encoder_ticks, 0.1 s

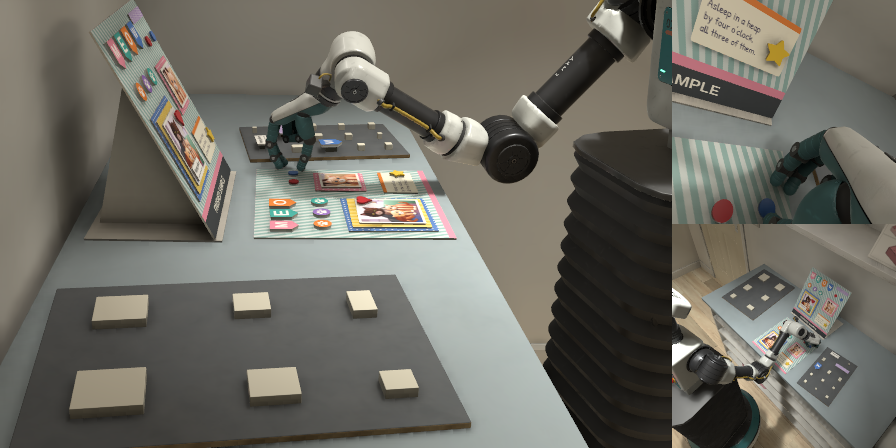R joints 36 9 90 -15 -91 34, 582 -351 26, -1 0 -100, 76 -65 0, 23, tips 14 28 124, 24 66 125, 6 66 125, -10 40 64, -22 40 58. Torso joints 273. Base. Camera 876 1026 506, -25 -89 -39, -97 25 4
2460,2146,3068,1881,1016,2432,23,14,28,124,24,66,125,6,66,125,-10,40,64,-22,40,58,273,0,0,2048

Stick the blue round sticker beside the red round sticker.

2479,2158,3036,1894,1030,2432,24,15,27,124,24,66,125,6,66,125,-10,40,66,-21,39,59,273,0,0,2048
